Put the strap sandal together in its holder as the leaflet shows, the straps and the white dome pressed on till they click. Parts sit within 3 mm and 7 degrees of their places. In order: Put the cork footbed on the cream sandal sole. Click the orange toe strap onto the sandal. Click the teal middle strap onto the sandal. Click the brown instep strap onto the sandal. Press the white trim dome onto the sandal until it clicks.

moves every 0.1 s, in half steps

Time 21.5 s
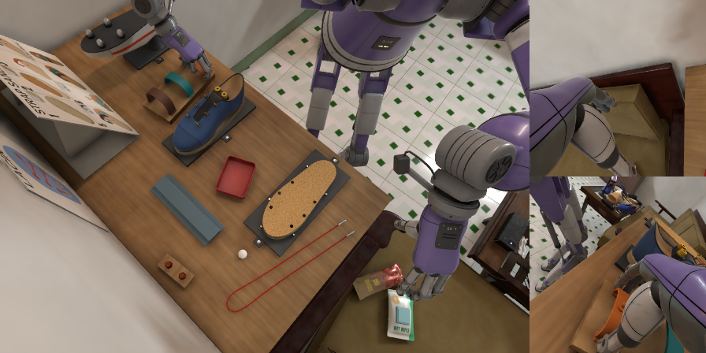C568 R454694420500600500584500446073t515502625i524590625m506591625r490540566e470586444 L567638270500600500508500600096t515512623i521394624m504394625r487393622e638610321

Rt500498500i500494500m500495500
Ri500499501m500495500
Rm500495500
Rt500499500i500501500m500499500
Rt500507501i500496500m500498500r500500499
Rt500514501i500492500m500495499r500500497
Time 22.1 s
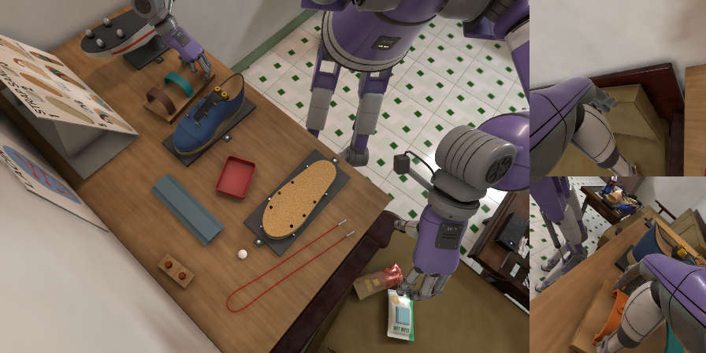C568 R454694420500600500584500446073t515499625i524588626m506587626r490540566e470586444 L567638270500600500508500600096t515512623i521394624m504394625r487393622e638610321

Rt501519501i499490500m500491499
Rr500500497
Rr500500497
hold
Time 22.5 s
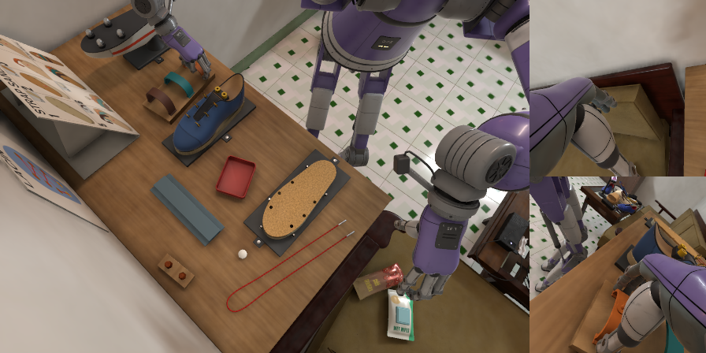C568 R454694420500600500584500446070t515501625i523586626m506586626r490540562e470586444 L567638270500600500508500600096t515512623i521394624m504394625r487393622e638610321

Rr500500497
R500498500r500501497
R500488500
R500478500t500516500r500501497
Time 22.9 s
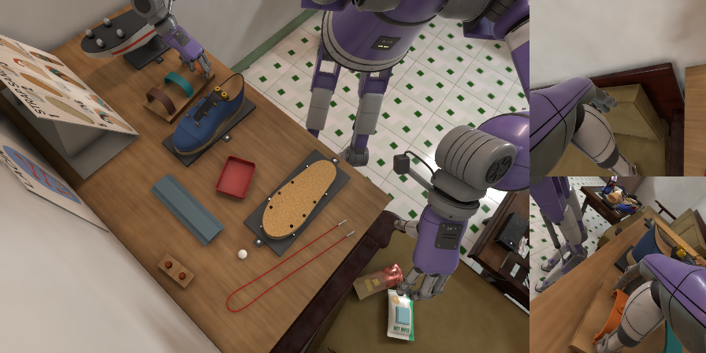C568 R454693420500600500584500446070t515501625i523586626m506586626r490541559e470585444 L567638270500600500508500600096t515512623i521394624m504394625r487393622e638610321

R500468500e512480511
R502460499e516474513
R504438492r500501499e522458512
R511418481e530442509
